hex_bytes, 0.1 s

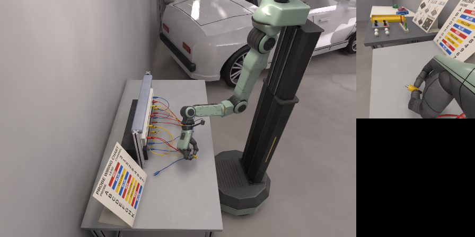R 77 1072 820, 43 87 -25, -64 10 -76, 0, tips 22 42 129, 24 68 132, 8 54 76, -14 52 67. Base. Camera 1977, -1 68 73, 100 1 0

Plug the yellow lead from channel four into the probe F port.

80D7EA7E9766815907FFF800800800800800800800800800800800800800800800
